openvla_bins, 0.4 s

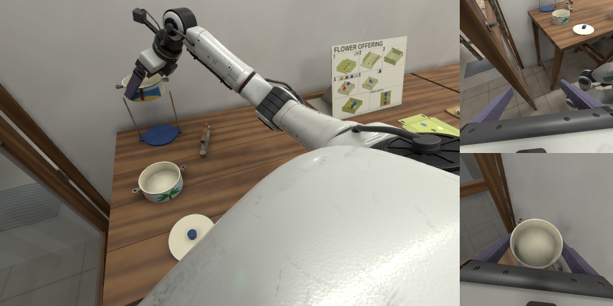R -283 -221 618, -65 30 70, 39 -66 64, 119. L -384 442 103, -7 0 100, 100 -6 7, 128. Base. Head -50 45. Camera 1298, 0 -70 -71

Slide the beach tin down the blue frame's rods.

128 148 147 126 129 129 217 128 128 128 128 128 128 255 128 128 128 128 128
